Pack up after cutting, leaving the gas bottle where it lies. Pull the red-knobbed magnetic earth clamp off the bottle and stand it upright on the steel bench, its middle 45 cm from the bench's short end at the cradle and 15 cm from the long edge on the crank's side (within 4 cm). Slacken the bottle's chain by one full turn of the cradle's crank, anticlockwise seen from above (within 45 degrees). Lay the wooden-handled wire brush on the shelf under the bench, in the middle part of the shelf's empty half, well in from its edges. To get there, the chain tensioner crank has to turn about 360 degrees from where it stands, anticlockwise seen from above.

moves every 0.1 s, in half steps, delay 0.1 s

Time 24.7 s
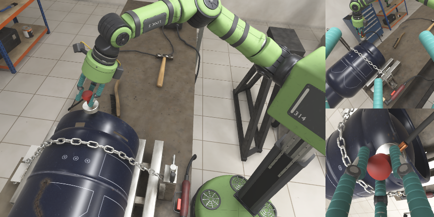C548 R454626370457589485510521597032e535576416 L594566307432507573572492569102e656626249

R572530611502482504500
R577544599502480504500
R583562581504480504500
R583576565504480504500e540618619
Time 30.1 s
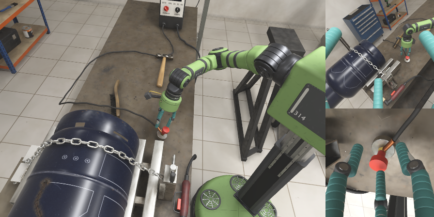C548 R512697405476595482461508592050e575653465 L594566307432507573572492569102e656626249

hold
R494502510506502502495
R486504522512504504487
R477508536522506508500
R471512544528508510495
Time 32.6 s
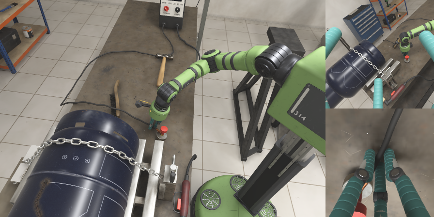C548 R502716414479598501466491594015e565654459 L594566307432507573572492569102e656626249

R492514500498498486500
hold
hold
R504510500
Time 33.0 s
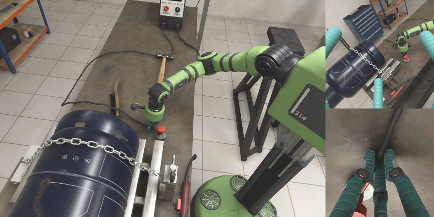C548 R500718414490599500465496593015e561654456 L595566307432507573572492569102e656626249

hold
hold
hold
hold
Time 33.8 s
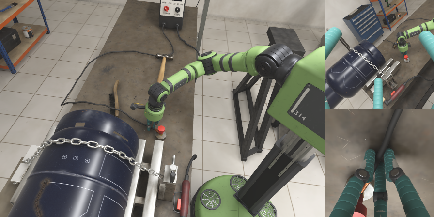C548 R500718414489599501465496593015e561654456 L595566307432507573572492569102e656626249

R504510496498500498500
hold
hold
hold
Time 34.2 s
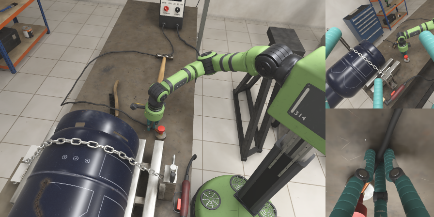C548 R500718414490599500465496593015e561654456 L595566307432507573572492569102e656626249

hold
hold
hold
hold
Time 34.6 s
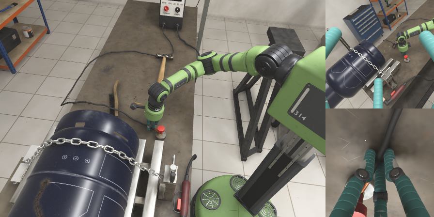C548 R500718414490599500465496593015e561654456 L595566307432507573572492569102e656626249

hold
hold
hold
hold
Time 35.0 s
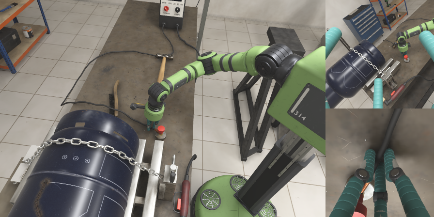C548 R500718414489599500465496594015e561654456 L595566307432507573572492569102e656626249

hold
hold
R498500500500500500500
hold
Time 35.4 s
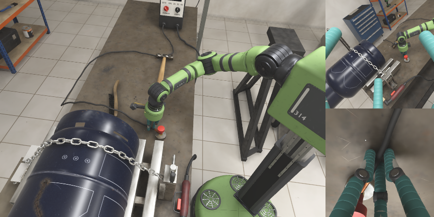C548 R500718414490599500465496593015e561654456 L595566307432507573572492569102e656626249

hold
hold
hold
hold
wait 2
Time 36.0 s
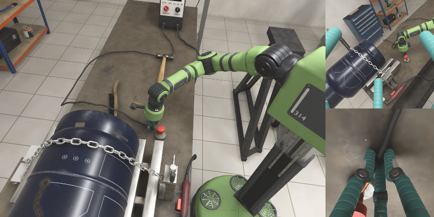C548 R500718414489599500465496593015e561654456 L595566307432507573572492569102e656626249

hold
R500500500500500500517
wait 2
R500502500
R502494500500500498500
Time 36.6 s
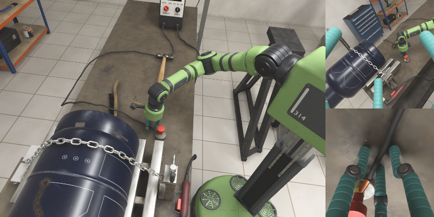C548 R500718414489599500465496593032e561654456 L594566307432507573572492569102e656626249

R504474498
R506444496
R506408490
R512388480
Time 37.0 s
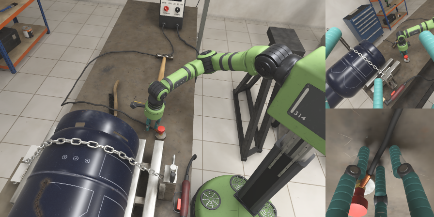C548 R500714414490599500465496593032e561652457 L594566307432507573572492569102e656626249

R519378460498502498500
R527382440
R531388422498504496500e450456483
R535394415e438438479
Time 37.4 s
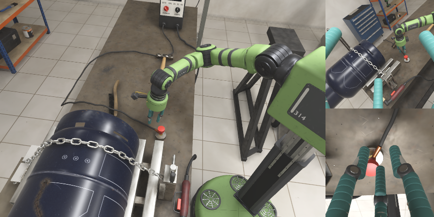C548 R503695408490600500465497594032e557645459 L594566307432507573572492569102e656626249

R535398413500504496500e434430475
R539398415498504496500e437440463
R539398415498504496500e439462447
R537400411498504496500e439478431
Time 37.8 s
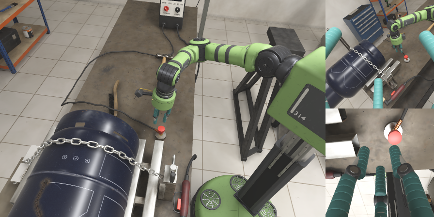C548 R509677394492600500467497594032e547636454 L594566307432507573572492569102e656626249

R535404405498504496500e437486413
R532412396498504496500e435480399
R528424386498504496500e438466393
R522438378498504498504e444458389
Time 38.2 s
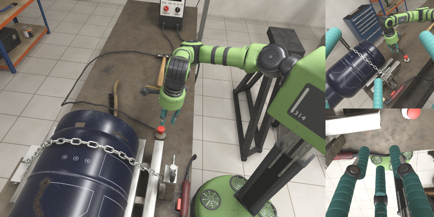C548 R515661379494600499470499595032e536632441 L594566307432507573572492569102e656626249

R516454370498504498500e452454379
R512470364498504498503e462454379
R506484360498504496500e472452384
R502494362e482448390
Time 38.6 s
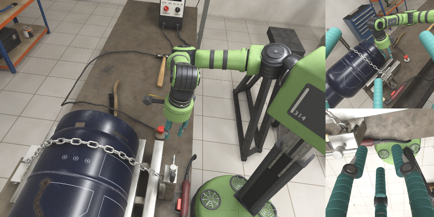C548 R519652358495600499472500596039e527625421 L594566307432507573572492569102e656626249

R500500364496504498500e490440394
R500502378496504500504e497442404 Le500498500
R499502400e501450420
R499502430e507462444
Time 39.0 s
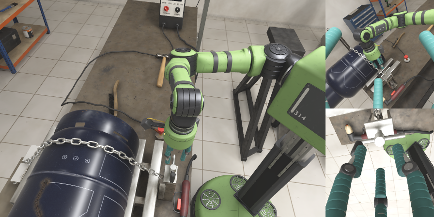C548 R519652335497600499474500597043e525616403 L594566307432507573572492569102e657626249

R499502462e502482472
hold
hold
hold
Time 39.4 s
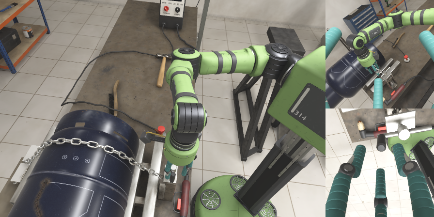C548 R519652326497600498475501597043e526611395 L594566307432507573572492569102e657626249

hold
R500518500500500498500
R502538502500500498496
R502558502
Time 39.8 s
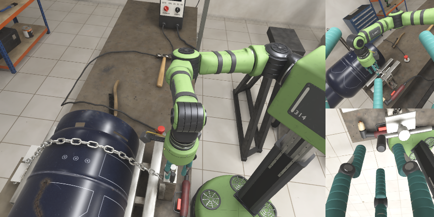C548 R519652326497600497475502597043e526611396 L594566307432507573572492569102e657626249

R502566502500500500497
R502564502
R502556500
R500536500
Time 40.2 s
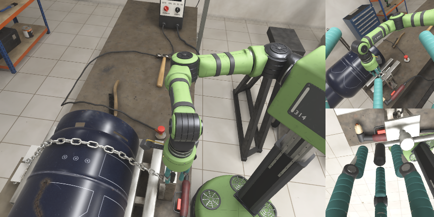C548 R519663327498600498475502597036e526616397 L594566307432507573572492569102e657626249

hold
hold
R500500500500500500471
hold
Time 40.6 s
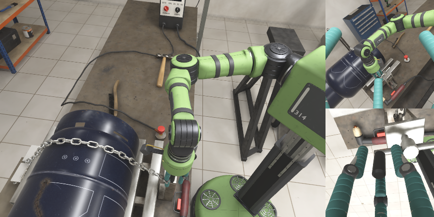C548 R519667327497600498475502597036e526619397 L594566307432507573572492569102e657626249

hold
hold
hold
hold
